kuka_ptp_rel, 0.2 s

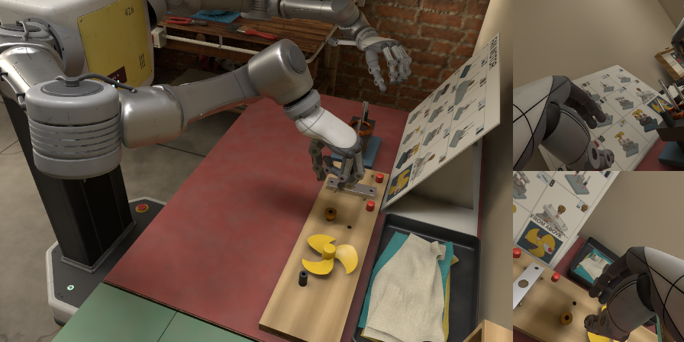R joints 89 57 -86 119 56 -74 91, 665 -119 135, 1 0 -100, 100 -3 1, 24, tips 15 30 134, 26 70 136, 7 71 136, -11 44 71. L joints 26 68 -18 102 125 -27 -44, 690 325 119, 45 -58 -69, -54 43 -72, 39, tips 14 -23 134, 25 -79 136, 7 -79 135, -11 -80 132. Torso joints 563. Base. Camera 785 -778 677, -30 72 -63, 92 39 1

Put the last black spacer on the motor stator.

R: PTP_REL {A1 -1.64, A2 4.04, A3 -0.69, A4 0.70, A5 -0.38, A6 1.51, A7 0.02}
R: GRIP(24.3)
L: PTP_REL {A1 -0.12, A2 -0.15, A3 0.08, A4 -0.09, A5 0.02, A6 -0.07, A7 -0.20}
SET_torso({t1 1.4})
